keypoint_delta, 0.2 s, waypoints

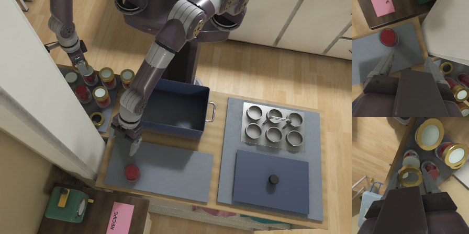R -337 945 617, -1 100 0, 50 0 -87, 59. L -146 947 295, -24 92 -32, -79 0 61, 84. Base. Camera 1080, 4 92 39, 100 -4 0

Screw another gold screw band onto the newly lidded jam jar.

R513498503499501488506500513 L525512429498497480509496496 B501500500
